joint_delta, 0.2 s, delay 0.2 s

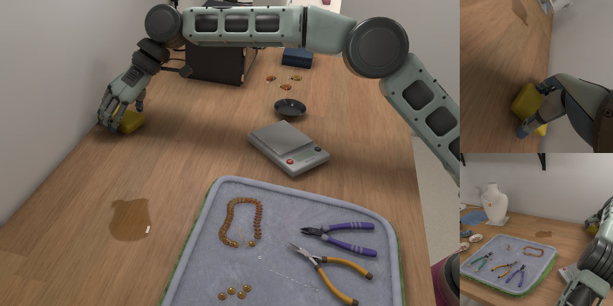R joints -21 50 36 54 7 58 -87, 879 505 21, 27 14 -95, -48 88 0, 78, tips 13 -6 104, 18 84 105, 3 85 105, -10 85 102, -23 82 89. Camera 97 733 547, 66 -43 -62, -51 -86 5

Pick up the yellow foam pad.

R500500500500500500500473t500514500i500487500m500486500r500487500l500491503
